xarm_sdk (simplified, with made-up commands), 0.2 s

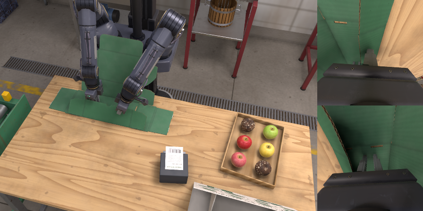R 430 -91 15, 0 0 -100, -100 1 0, 19. L 496 63 60, 1 -35 -94, 100 -1 2, 0. Base. Camera 1366 453 1246, -62 -14 -77, -24 97 2
right.set_servo_cartesian([430.2, -91.3, 14.8, 179.8, 0.0, -90.7])
right.set_gripper_position(147)
left.set_servo_cartesian([496.3, 62.7, 60.4, 179.1, 20.3, 88.8])
left.set_gripper_position(0)
base.move(0.0, 0.0, 0.0)

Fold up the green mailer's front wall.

right.set_servo_cartesian([430.8, -92.8, 3.2, 179.9, 0.0, -91.0])
right.set_gripper_position(146)
left.set_servo_cartesian([510.2, 64.3, 63.7, 180.0, 21.6, 89.2])
base.move(0.1, -0.1, 0.0)
